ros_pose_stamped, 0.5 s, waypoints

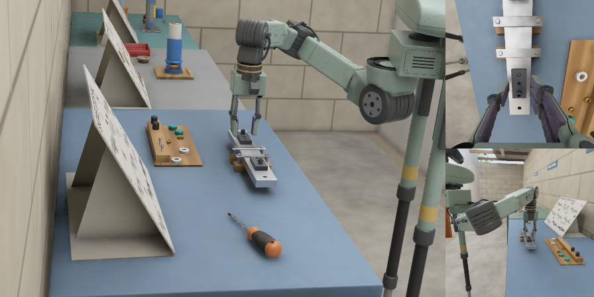R 594 84 74, 0 0 -100, 98 22 0, 40. Base. Camera 572 1896 681, 4 -94 -35, -100 -6 7
pose: {position: {x: 0.5941, y: 0.0838, z: 0.0738}, orientation: {x: 0.625, y: 0.781, z: 0.002, w: 0.001}}
gripper: {position: 0.0395}
base: {forward: 0.0000, left: 0.0000, turn_left: 0.000}

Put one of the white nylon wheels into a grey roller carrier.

pose: {position: {x: 0.6266, y: 0.0931, z: 0.0871}, orientation: {x: 0.783, y: 0.616, z: 0.082, w: 0.039}}
gripper: {position: 0.0355}
